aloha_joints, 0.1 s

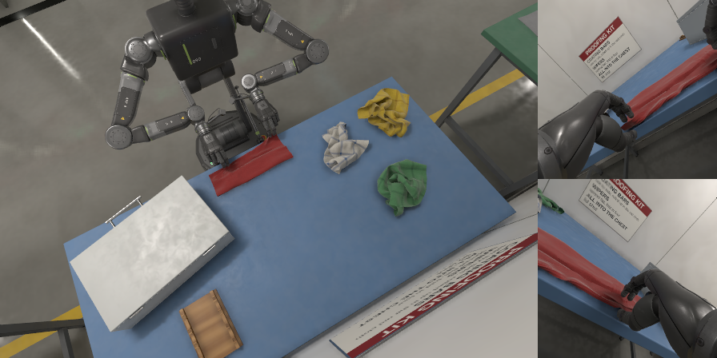R joints 59 45 -95 130 -18 -86 95, 447 -128 878, 55 0 -84, 84 0 55, 23, tips 15 28 124, 24 66 126, 6 67 124, -10 40 66, -22 39 58. L joints 67 39 -109 134 -17 -98 104, 410 108 874, 54 1 -84, -84 -1 -54, 22, tips 15 -28 124, 24 -66 125, 6 -66 125, -10 -41 64, -21 -39 58. Torso joints 286. Base. Camera 1054 -152 2019, -36 12 -92, 46 88 -6
[1.172, 0.677, -1.906, 2.334, -0.297, -1.718, 1.809, 0.23, 0.015, -0.028, 0.124, 0.024, -0.066, 0.125, 0.006, -0.066, 0.125, -0.010, -0.041, 0.064, -0.021, -0.039, 0.058, 1.024, 0.794, -1.655, 2.272, -0.309, -1.496, 1.654, 0.24, 0.015, 0.028, 0.124, 0.024, 0.066, 0.126, 0.006, 0.067, 0.124, -0.010, 0.040, 0.066, -0.022, 0.039, 0.058, 0.286, 0.000, 0.000, 0.000]

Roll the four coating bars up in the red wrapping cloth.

[1.161, 0.676, -1.910, 2.353, -0.310, -1.740, 1.805, 0.32, 0.015, -0.024, 0.124, 0.024, -0.069, 0.125, 0.006, -0.070, 0.125, -0.010, -0.041, 0.065, -0.021, -0.039, 0.059, 1.014, 0.797, -1.658, 2.297, -0.321, -1.518, 1.649, 0.31, 0.015, 0.025, 0.124, 0.024, 0.069, 0.126, 0.006, 0.069, 0.125, -0.010, 0.040, 0.065, -0.021, 0.040, 0.059, 0.286, 0.000, 0.000, 0.000]
